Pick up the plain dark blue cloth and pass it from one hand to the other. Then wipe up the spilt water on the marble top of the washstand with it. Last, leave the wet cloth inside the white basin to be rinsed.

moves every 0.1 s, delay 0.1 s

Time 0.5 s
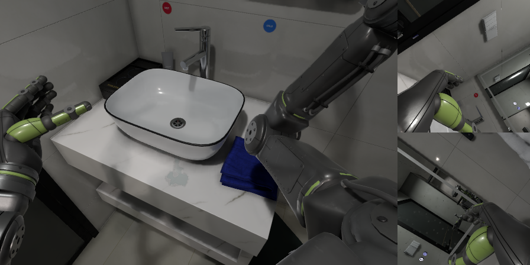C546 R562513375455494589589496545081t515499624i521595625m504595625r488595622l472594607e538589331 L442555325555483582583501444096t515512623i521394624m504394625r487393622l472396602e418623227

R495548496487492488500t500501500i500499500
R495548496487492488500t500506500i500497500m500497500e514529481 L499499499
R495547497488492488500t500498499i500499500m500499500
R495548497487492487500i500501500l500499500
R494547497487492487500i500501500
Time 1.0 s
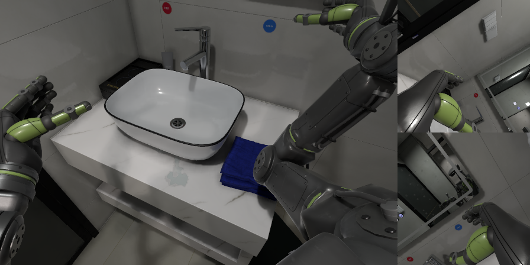C546 R559541374445525580580489559075t515503624i521592625m504593625r488594622l473595607e544604322 L442555325555483582583501444096t515512623i521394624m504394625r487393622l472396602e418623227

R494547497488492488500l500499501
R495549497488492488500l500499501
R496549497488492488500
R496550497487492488500l500501500
R497549497488492488500
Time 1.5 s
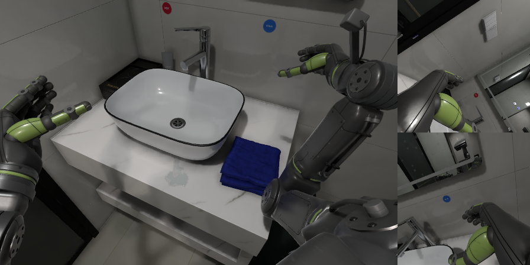C546 R557569372443554562567487573078t515500624i521593625m504594625r488594622l473593608e549617308 L442555325555483582583501444096t515512623i521394624m504394625r487393622l472396602e418623227

R497551497488492488500
R496551497488492488500
R496551497488492487500
R496551497488492488500
R496551498488491488500
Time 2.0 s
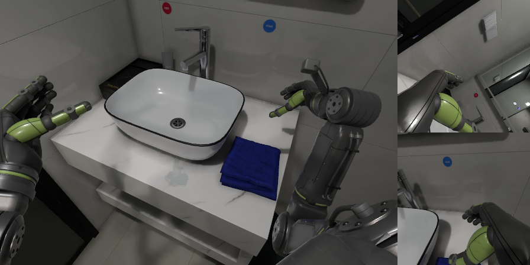C546 R555598370451578539552491585078t515500624i521593625m504594625r488594622l473594608e553626292 L442555325555483582583501444096t515512623i521394624m504394625r487393622l472396602e418623227

R496552498488491488500
R496551497488492488500
R496545498489493489500
R496535498492494491500
R498522499495497495500
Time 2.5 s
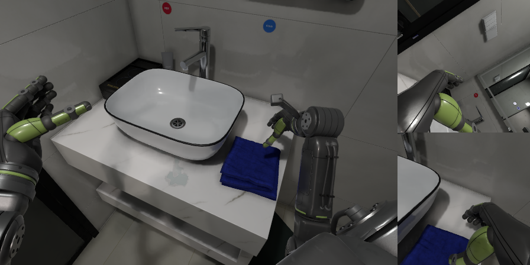C546 R554625368464592514538501593078t515500624i521593625m504594625r488594622l473594608e558629281 L442555325555483582583501444096t515512623i521394624m504394625r487393622l472396602e418623227

R499509499498499498500
hold
hold
hold
hold
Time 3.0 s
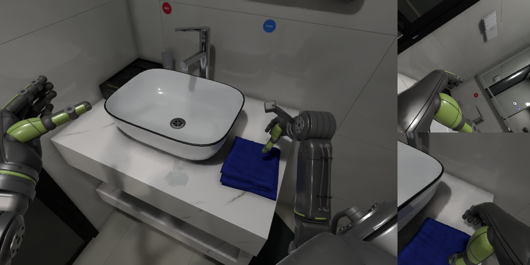C546 R554630368467594510536502593078t515500624i521593625m504594625r488594622l473594608e559630279 L442555325555483582583501444096t515512623i521394624m504394625r487393622l472396602e418623227

R499497499
hold
R499497499
hold
hold
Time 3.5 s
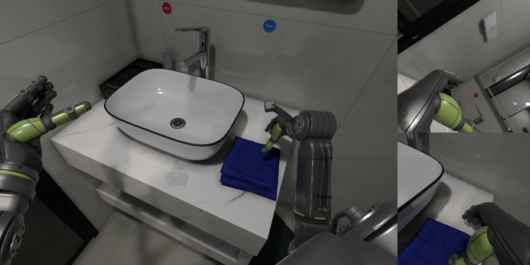C546 R553629368467594510536502593078t515500624i521593625m504594625r488594622l473594608e559630279 L442555325555483582583501444096t515512623i521394624m504394625r487393622l472396602e418623227

R499501499
R499511500
R499522500
R498525500e507502485
R498522501e514500486
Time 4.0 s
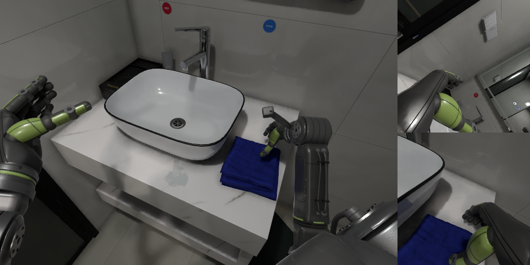C546 R553636368467594510536503593078t515500624i521593625m504594625r488594622l473594608e558630277 L442555325555483582583501444096t515512623i521394624m504394625r487393622l472396602e418623227

R500517500e510500490
R500512499e502501493
R499509499
R499507499
R500504499
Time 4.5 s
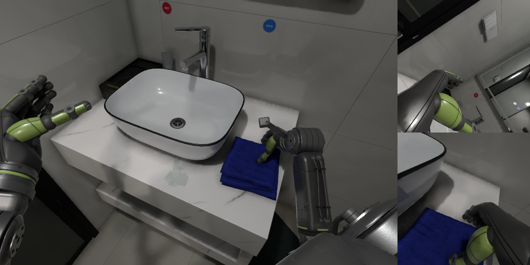C546 R553643368467594511536502593079t515500624i521593625m504594625r488594622l473594608e561631272 L442555325555483582583501444096t515512623i521394624m504394625r487393622l472396602e418623227

Rt500500501
hold
hold
Rt499504500i500495500m500495500r499495500l500495502 L506502501498502503500
Rt499503500 L513504502496504506500
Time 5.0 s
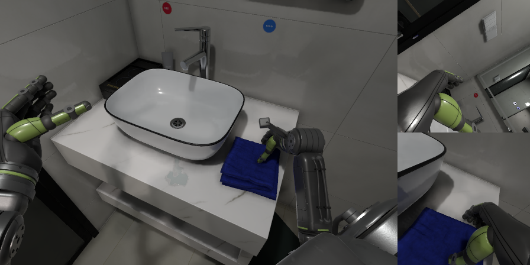C546 R553643369467594511536502593078t516500625i521593625m504594625r488594622l473594608e562631272 L442555325555483582583501444096t515512623i521394624m504394625r487393622l472396602e418623227

Ri500495500m500495500l500495501 L519506504493505510500
Rt499505500i500495500m500495500r500495500l500496500 L524509505491507512500
Ri500495500m500495500r500495500l500497500 L526510506491508513500
Ri500495500m500495500r500495500l500495500 L526510506491508513500e484482518
Rt499505500i500495500m500495500r500494500l500495500 L527509506490508513500
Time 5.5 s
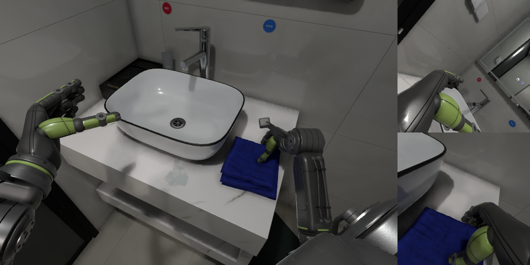C546 R553643369467594510536502593068t516502624i521585625m504585625r488589621l473586609e562631272 L455560327566506575575509434096t515512623i521394624m504394625r487393622l472396602e412618233

R499503500t499506500i500495500m500495500 L527509506490508514500
Ri500495500m500495500r500495500l500496500 L527509506491508514500
Rt499506500i500495500m500495500r500495500l500495500 L527509506491508513500
Rt499506500i500495500m500495500r500495500l500495500 L527509505491508513500
Rt498507500i500495500m500495500r499495500l500495500 L527510505491508513500
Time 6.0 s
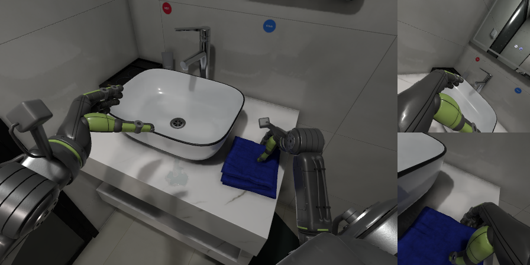C546 R553643369467594510536502593058t517505624i521577625m504578625r488584621l473578609e561631272 L470567330571535562561513422096t515512623i521394624m504394625r487393622l472396602e408608245

Rt498507500i500495500m500495500r499495501l500495500 L527510505491509513500e502478526
Rt498507500i500495500m500495500r499495501l500495500 L527509506491509513500e505476527
Rt499507500i500495500m500495500l500495500 L527509506491508513500e508478526
Rt499507500i500495500m500495500r500495500l500495500 L528510505491508513500
Rt499507500i500495500m500495500r500495500l500495500 L527510505491508513500
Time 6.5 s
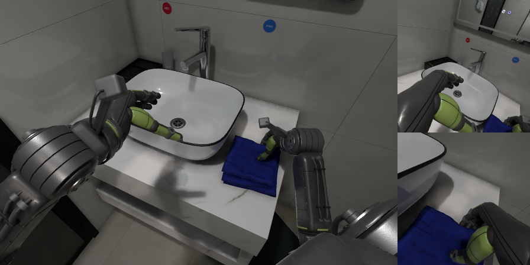C546 R553643369467594511536502593046t516510624i521570625m504570625r487580622l473571609e561631272 L485574332567561543545512412096t515512623i521394624m504394625r487393622l472396602e411597259

Rt498507500i500495500m500495500r500495500l500495500 L527510505491509513500
Rt498507500i500495500m500495500r500495500l500495500 L528510505491509513500
Rt498507500i500495500m500495500r500495500l500495500 L527509505492508513500e514473522
Rt498507500i500494500m500495500r500494500l500495500 L522507504494507510500e507468518
Rt498507500i500494500m500495500l500495500 L516506503495505508500e504471514
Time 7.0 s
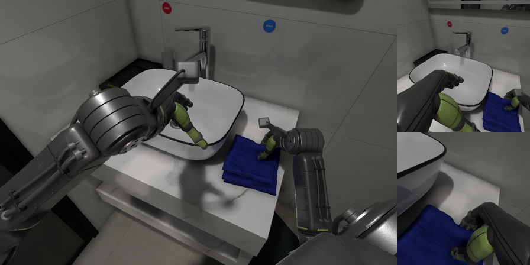C546 R553643369467594511536502593034t517514624i521563626m504563625r488576622l472563609e561631272 L499580334554581522528507404096t515512623i521394624m504394625r487393622l472396602e419585272

Rt498507500i500494500m500495500r500494500l500495500 L508503501497503504500e501483507
R499503498t498508500i500494500m500495500r500494500l500495500 Le500495502
R499498498t498503500i500493500m500495500l500495500
R500490499i500493500m500495500r500494500l500495500
R500481499i500492498m500494499r500494500l500494500
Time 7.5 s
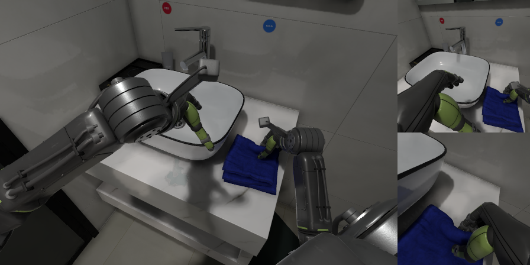C546 R553642368467594510536503593023t516518625i521555627m504556626r488568622l472555609e561631272 L502582335551585516524504403096t515512623i521394624m504394625r487393622l472396602e420577275

R498472498501499500500i500492498m500494500r500494500l500494500
R493464492501496501500m500494500r500494500
R488460486501492502500m500495500r500494500
R484459480501489502500t501515498i499495498m500499498r500486500
R482458478501487503500t502529494i498488495m500496497r500487500
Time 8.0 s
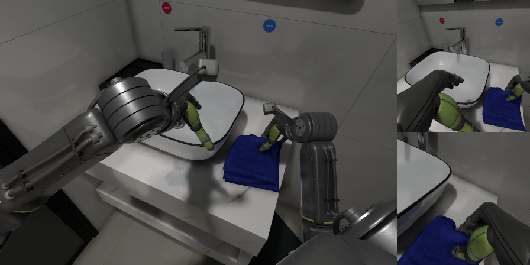C546 R549626364465593509529502596018t515516625i521548625m504549626r488559622l472549609e563629277 L502582334551584516524504403096t515512623i521394624m504394625r487393622l472396602e420578275

R479458477501486503500t503540487i498482491m501493495
R478459477501485503500t503539486i498480490m501491495r500496499e520489517
R476460477502484504500t503538486m501490495e535482516
R475463478501483505500e541478516
R473465478501483505500t502538485m500489495e540474517
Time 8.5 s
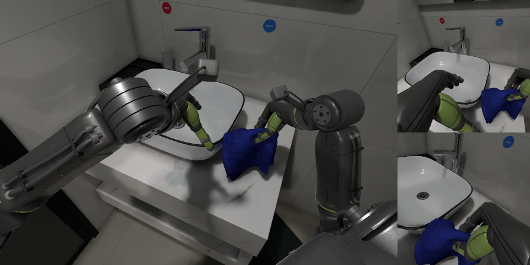C546 R538605352458591501503500600011t517523625i521548625m505549625r488547622l472549609e572624285 L502582334551584516524504403096t515512623i521394624m504394625r487393622l472396602e420578275

R473467480501483504500t501539485e537472516
R477472483501485504500m500489495e529474514
R483479487501489503500t501540485e520480510
R491489492500494502500e511490505
R496495497
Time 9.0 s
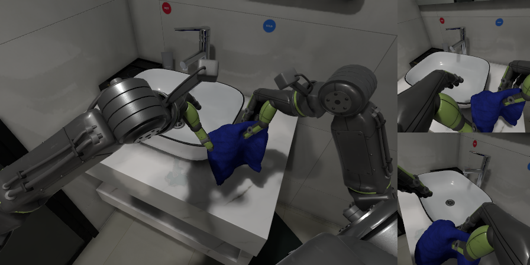C546 R527592343455589492478498598009t519524625i521548625m502546625r488547622l472549609e589611293 L502582334551584516524504403096t515512623i521394624m504394625r487393622l472396602e420578275

R499498499
Rt500540484
hold
hold
L499498498
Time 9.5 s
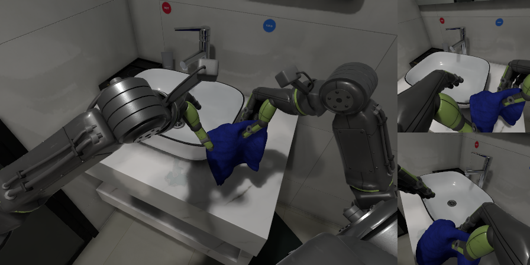C546 R526591343454588491478498597009t519524625i521548625m502546625r488547622l472549609e590610293 L502582334551584516524504403096t515512623i521394624m504394625r487393622l472396602e420578275

hold
L499498498
hold
hold
hold
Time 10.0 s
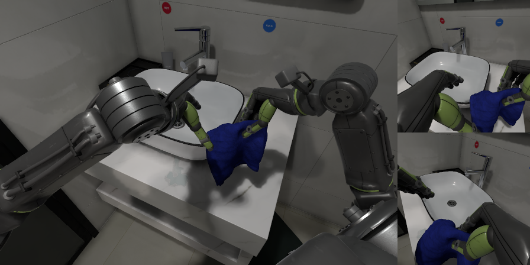C546 R526591343454588491478498597009t519524625i521548625m502546625r488547622l472549609e590610293 L502582334551584516524504403096t515512623i521394624m504394625r487393622l472396602e419577275

hold
L506512501e499496501
L512524504e498491502
L514528506e501488504
L513525505e503487505
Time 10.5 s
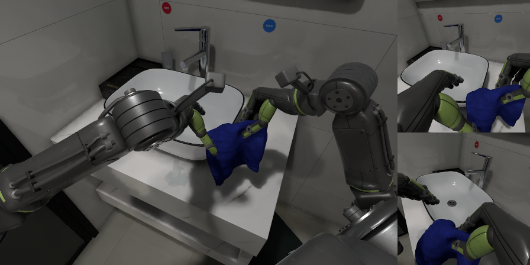C546 R526591343454588491478498597009t519524625i521548625m502546625r488547622l472549609e590610293 L505588336551584516524504403096t515512623i521394624m504394625r487393622l472396602e419576275

L512522503e504488505
L511520502e506490505
L511518503e507491505
L511516502e508492505
L506510501e505495503
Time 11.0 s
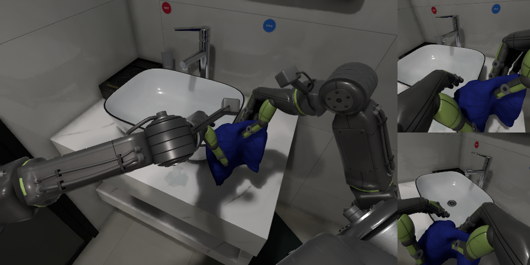C546 R526591343454588491478498597009t519524625i521548625m502546625r488547622l472549609e590610293 L512600338551584516524504403096t515512623i521394624m504394625r487393622l472396602e421570278

hold
hold
Lt500496501i500505501m500505500r500505500l500503502
hold
Li500507501m500505500r500505500l500503502
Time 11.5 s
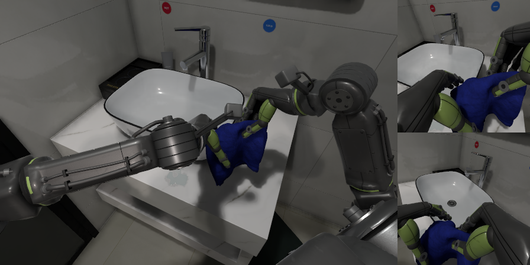C546 R526591343454588491478498597009t519524625i521548625m502546625r488547622l472549609e590610293 L513602338551584516524504403096t515510624i521397625m504396625r488396622l472397603e422569278

Lt500493500i500506500m500505500r500505500l500504502
Lt500494500i500505500m500505500r500505500
Lt500494500i500504500m500505500r500505500l500503502
Lt500495500i500505500m500505500r500505500
Lt500494500i500505500m500505500r500505500l500502501
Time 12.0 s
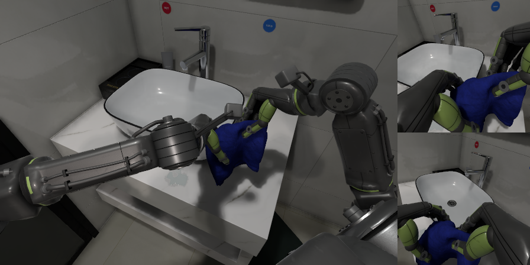C546 R526591343454588491478498597009t519524625i521548625m502546625r488547622l472549609e590610293 L513602338551584516524504403082t515502624i521406625m504404625r488403622l472402606e422569278

Lt500494500i500505500m500505500r500505500l501505502
Lt500494500i500505500m500505500r500505500l500505502
Lt500494500i500505500m500505500r500505500
L500499499t500495500i500505500m500505500r500505500l500505501
Lt500495500i500505500m500505500r500505500l500505500
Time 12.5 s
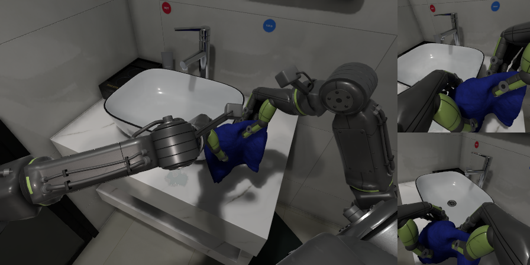C546 R526591343454588491478498597009t519524625i521548625m502546625r488547622l472549609e590610293 L513602338551584516524504403066t515493624i521414625m504411625r488411622l472410609e422569278

Lt500495500i500505500m500505500r500505500l500503500
Lt500495500i500505500m500505500r500505500
Lt500496500i500505500m500505500r500505500l499497498
Lt500496500i500505500m500505500r500505500l499497498
Lt500496500i500505500m500505500r500505500l499496498
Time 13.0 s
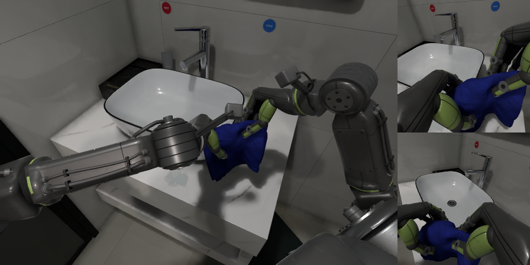C546 R526591343454588491478498597009t519524625i521548625m502546625r488547622l472549609e590610293 L513602338551584516524504403052t515487624i521421625m504419625r488419622l474417611e422569278

Lt500496500i500505500m500505500r500505500l499492498
Lt500496500i500505500m500505500r500505500
Lt500496500i500505500m500505500r500505500
Lt500496500i500505500m500505500r500505500
Lt500496500i500505500m500505500r500505500
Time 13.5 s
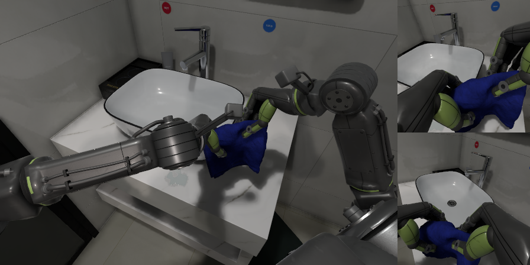C546 R526591343454588491478498597009t519524625i521548625m502546625r488547622l472549609e590610293 L513602338551584516524504403039t515481624i521429625m504426625r488426622l472410609e422569278

Lt500496500i500505500m500505500r500505500
Li500505500m500505500r500505500
Lt499500500i500506500m500505500r500505500
Lt500502500i500506500m500505500r500505500
Li500506500m500505500r500505500
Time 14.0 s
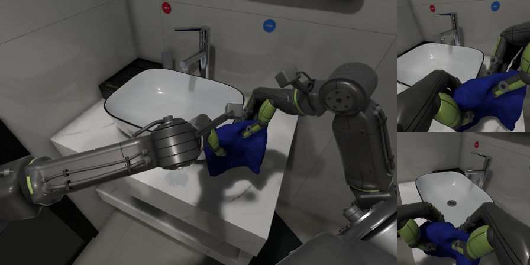C546 R526591343454588491478498597009t519524625i521548625m502546625r488547622l472549609e590610293 L513602338551584516524504403028t515478624i521436626m504434625r488434622l472410609e422569278

Li500507500m500505500r500505500
Li500507500m500505500r500505500
Li500507499m500505500r500505500
Li500508499m500506500r500505500
Li500508499m500506500r500505500
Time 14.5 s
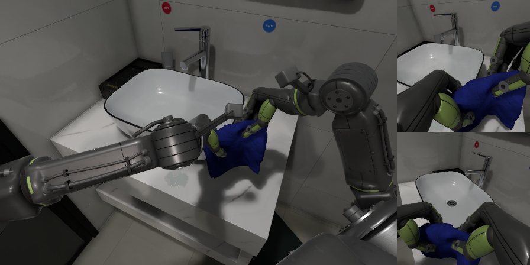C546 R526591343454588491478498597009t519524625i521548625m502546625r488547622l472549609e590610293 L513602338551584516524504403024t515481625i521444626m504441626r488441622l472410609e422569278

Lm500506500r500505500
Li500507498m500506499r500505500
Li500506498m500506499r500505500
Lm500506499r500505500
Li499503499m500504499r500505500
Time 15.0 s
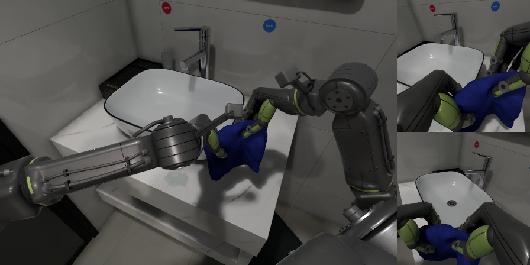C546 R526591343454588491478498597009t519524625i521548625m502546625r488547622l472549609e590610293 L513602338551584516524504403020t515484625i522449626m504448626r488449622l472410609e422569278

Lt501482497i499508497m500503498
Lt502469493i498515494m500506496l500501500
Lt503460487i498520490m501509494
Lm501510495l500502501
Lt504463487i496519490m501511495l500503501
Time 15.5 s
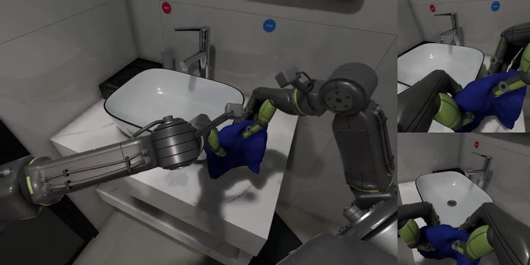C546 R526591343454588491478498597009t519524625i521548625m502546625r488547622l472549609e590610293 L513602338551584516524504403013t515479624i522451625m504450625r488453622l472411609e422569278

hold
Lt504463487i498521490m501512495l500501500
Lm502513495
Lt504462486m501513494
Ll500501500
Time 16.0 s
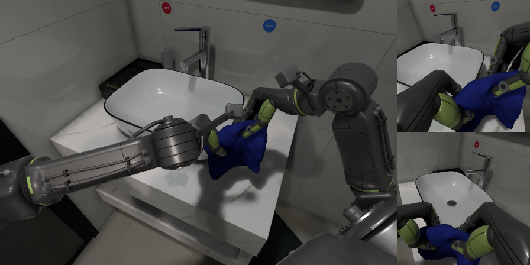C546 R526591343454588491478498597009t519524625i521548625m502546625r488547622l472549609e590610293 L513602338551584516524504403012t515478624i521451625m503451626r488453622l472413610e422569278

Lt504461486
Rt500538486i498483492m502493496r500501500l500501500
Rt498525493i499496498m501503499r499510501l498507501
Rt496506498i500514501m501521503r499517501l498518501
Rt496495500i500522501m501522501r498523500l500526500
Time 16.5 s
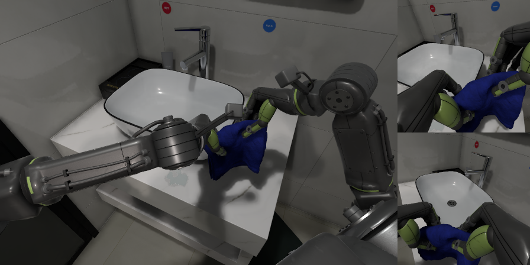C546 R526591343454588491478498597011t519525625i521552626m502550625r487552622l471552610e590610293 L513602338551584516524504403012t516478625i521451625m507451626r488453622l472414610e422569278

Rt496492499i500521499m502519499r501519499l501520499
Rt497491500i500518497m502514498r501511499
Rt499496500i500507499m501507499r501506500l501505499
Rt500499500i500501500m500503500l501502500
R501495499t501493500i500505501m500507500r500509500l501509500e505496500
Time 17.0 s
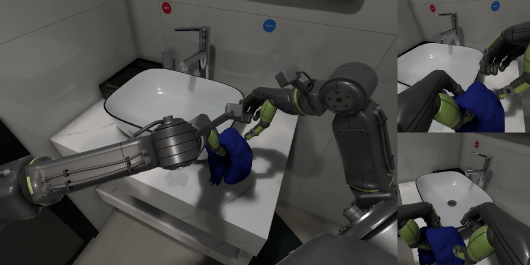C546 R526591343454588491477498597043t514518624i521577625m504575625r487574622l472576609e590610293 L513602338551584516524504403012t516478625i521451625m507451626r488453622l472414610e422569278

R507485500t501491500i500508500m500509500r500511500l501510500e516484503
R515474502r500509500e524474506
R525466504i500504500e526468507
R534465507l500501500e520474505
R542472511e518481497
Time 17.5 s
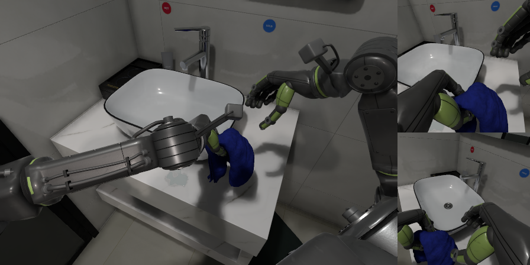C546 R535580345454588491478498597060t515509624i521584625m504584625r487585622l473587609e598600296 L513603338551584516524504403012t516478625i521451625m507451626r488453622l472414610e422569278

R544481512e514488493
R537487510e513490491
R525492506e511491492
R512496503e506495495
Re502499498
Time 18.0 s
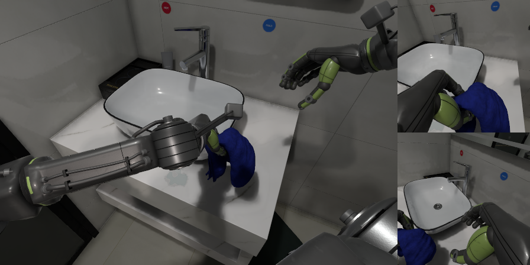C546 R553572350454588491477499597060t515509624i521584625m504584625r487585622l473587609e606592293 L513602338551584516524504403012t516478625i521451625m507451626r488453622l472414610e422569278

R499498499501500500500
hold
hold
hold
hold
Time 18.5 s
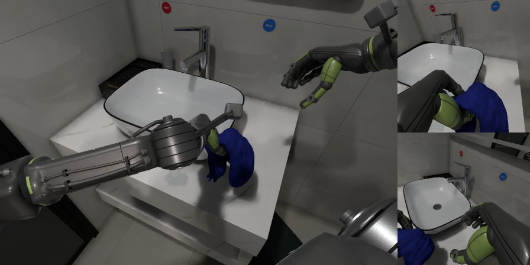C546 R553572350454588491477498597060t515509624i521584625m504584625r487585622l473587609e606591293 L513602338551584516524504403012t516478625i521451625m507451626r488453622l472414610e422569278

hold
hold
hold
hold
hold
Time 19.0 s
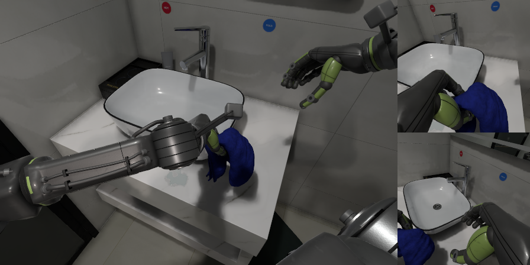C546 R553572350454588491477498597060t515509624i521584625m504584625r487585622l473587609e606591293 L513602338551584516524504403012t516478625i521451625m507451626r488453622l472414610e422569278

hold
hold
hold
hold
hold
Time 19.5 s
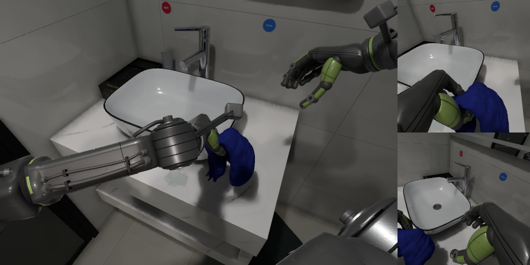C546 R553572350454588491477498597060t515509624i521584625m504584625r487585622l473587609e606591293 L513602338551584516524504403012t516478625i521451625m507451626r488453622l472414610e422569278

hold
hold
hold
hold
hold
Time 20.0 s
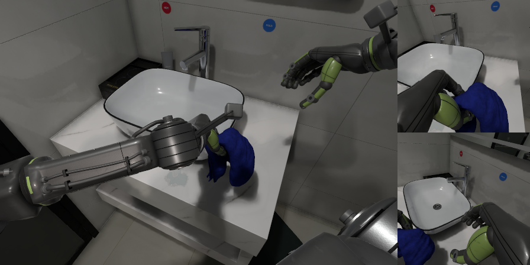C546 R553572350454588491477498597060t515509624i521584625m504584625r487585622l473587609e606591293 L513602338551584516524504403012t516478625i521451625m507451626r488453622l472414610e422569278

hold
hold
hold
hold
hold
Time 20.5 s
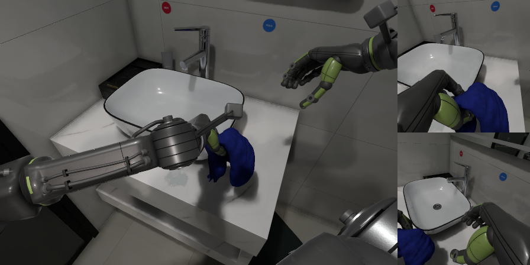C546 R553572350454588491477498597060t515509624i521584625m504584625r487585622l473587609e606591293 L513602338551584516524504403012t516478625i521451625m507451626r488453622l472414610e422569278

hold
hold
hold
hold
hold
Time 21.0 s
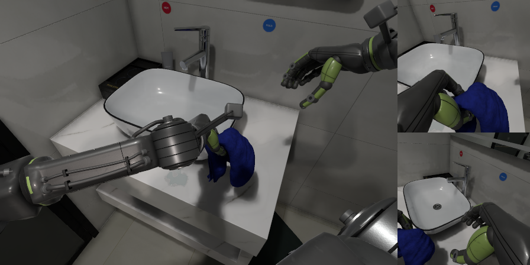C546 R553572350454588491477498597060t515509624i521584625m504584625r487585622l473587609e606591293 L513602338551584516524504403012t516478625i521451625m507451626r488453622l472414610e422569278

L493507492501499502500
L486518486501497504500
L480532483501496505500
L479542485501496506500e491519491
L481545491502496507500e497518493
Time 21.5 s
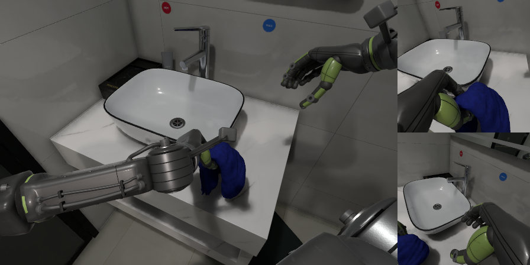C546 R553572350454588491477498597060t515509624i521584625m504584625r487585622l473587609e606591293 L506613333545587520528507404012t516478625i521450625m507451627r488453622l472414610e418573276

L486543499502495507500e503518495
L489540504501495507500e509523495
L490536507501495506500e511530492
L486528512502494503500e508534487
L480520518502491500500e505528487
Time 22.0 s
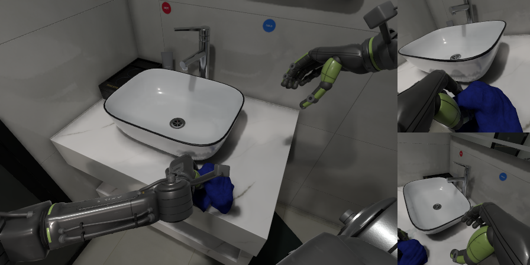C546 R553572350453588491477498597060t515509624i521584625m504584625r487585622l473587609e606591293 L499635335533591525535513407012t515477625i521450625m508450627r488453622l472414610e419585272

L475512522502489497500e501515492
L473505523502489495500e497506495
L472502523502490495500e495502496
L471501522502491496500e495501497
L469500520502494497500e492498497
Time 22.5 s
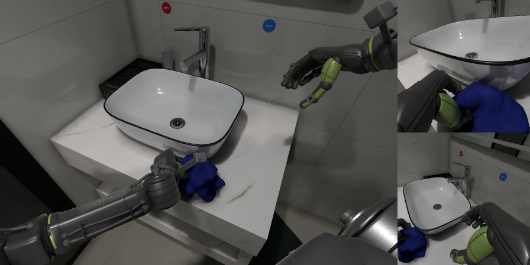C546 R553572350454588491477498597060t515509624i521584625m504584625r487585622l473587609e606591293 L486640347533588534552512416012t515477624i521450626m508450627r488453622l472414610e419593267

L467500518e488495497
L466499516e487493497
L466499515500499500500e487493497
L465499515e488493497
L467499512e488494496
